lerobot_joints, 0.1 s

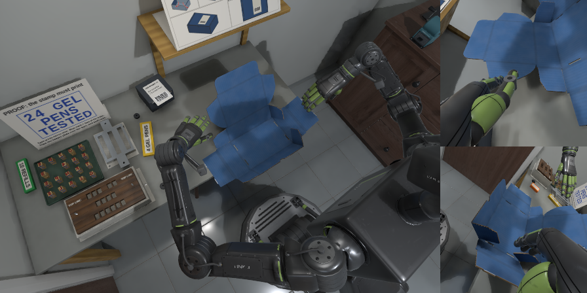R joints 44 53 -20 111 98 -98 -36, 400 -239 898, 0 -1 -100, 14 99 -1, 96, tips 15 -12 123, 21 106 124, 4 107 125, -13 107 121, -28 105 102. L joints 52 48 -32 88 86 -75 -50, 558 260 868, 26 -2 -97, -35 93 -12, 29, tips 59 -99 78, 25 -138 104, 4 -149 107, -17 -133 108, -41 -108 98. Torso joints 299. Base. Camera 223 429 1668, 29 -28 -91, -59 -81 6
{"right_j1.pos": 44.1, "right_j2.pos": 52.5, "right_j3.pos": -19.8, "right_j4.pos": 110.7, "right_j5.pos": 97.8, "right_j6.pos": -98.0, "right_j7.pos": -36.4, "right_grip.pos": 100, "right_thumb_x.pos": 15.0, "right_thumb_y.pos": -12.5, "right_thumb_z.pos": 122.9, "right_index_x.pos": 20.9, "right_index_y.pos": 105.6, "right_index_z.pos": 124.2, "right_middle_x.pos": 4.3, "right_middle_y.pos": 106.9, "right_middle_z.pos": 125.2, "right_ring_x.pos": -12.7, "right_ring_y.pos": 107.2, "right_ring_z.pos": 121.3, "right_little_x.pos": -28.2, "right_little_y.pos": 104.5, "right_little_z.pos": 102.1, "left_j1.pos": 52.3, "left_j2.pos": 48.4, "left_j3.pos": -32.4, "left_j4.pos": 88.1, "left_j5.pos": 86.3, "left_j6.pos": -74.7, "left_j7.pos": -49.9, "left_grip.pos": 31, "left_thumb_x.pos": 59.1, "left_thumb_y.pos": -98.9, "left_thumb_z.pos": 78.0, "left_index_x.pos": 24.8, "left_index_y.pos": -137.7, "left_index_z.pos": 103.7, "left_middle_x.pos": 4.0, "left_middle_y.pos": -148.7, "left_middle_z.pos": 106.9, "left_ring_x.pos": -17.1, "left_ring_y.pos": -133.4, "left_ring_z.pos": 108.0, "left_little_x.pos": -40.9, "left_little_y.pos": -108.1, "left_little_z.pos": 97.6, "t1.pos": 299.5, "forward.pos": 0.0, "left.pos": 0.0, "turn_left.pos": 0.0}

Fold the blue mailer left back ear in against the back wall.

{"right_j1.pos": 44.1, "right_j2.pos": 52.5, "right_j3.pos": -19.8, "right_j4.pos": 110.7, "right_j5.pos": 97.8, "right_j6.pos": -98.0, "right_j7.pos": -36.4, "right_grip.pos": 100, "right_thumb_x.pos": 14.7, "right_thumb_y.pos": -11.8, "right_thumb_z.pos": 122.9, "right_index_x.pos": 20.8, "right_index_y.pos": 105.7, "right_index_z.pos": 124.1, "right_middle_x.pos": 4.2, "right_middle_y.pos": 106.7, "right_middle_z.pos": 125.2, "right_ring_x.pos": -12.8, "right_ring_y.pos": 107.0, "right_ring_z.pos": 121.4, "right_little_x.pos": -28.2, "right_little_y.pos": 104.6, "right_little_z.pos": 102.5, "left_j1.pos": 52.3, "left_j2.pos": 48.5, "left_j3.pos": -32.4, "left_j4.pos": 88.1, "left_j5.pos": 86.3, "left_j6.pos": -74.7, "left_j7.pos": -49.9, "left_grip.pos": 28, "left_thumb_x.pos": 55.7, "left_thumb_y.pos": -104.8, "left_thumb_z.pos": 73.4, "left_index_x.pos": 26.2, "left_index_y.pos": -142.5, "left_index_z.pos": 98.0, "left_middle_x.pos": 3.9, "left_middle_y.pos": -153.8, "left_middle_z.pos": 101.5, "left_ring_x.pos": -17.5, "left_ring_y.pos": -142.1, "left_ring_z.pos": 100.0, "left_little_x.pos": -40.2, "left_little_y.pos": -119.2, "left_little_z.pos": 88.2, "t1.pos": 299.5, "forward.pos": 0.1, "left.pos": 0.2, "turn_left.pos": 0.0}
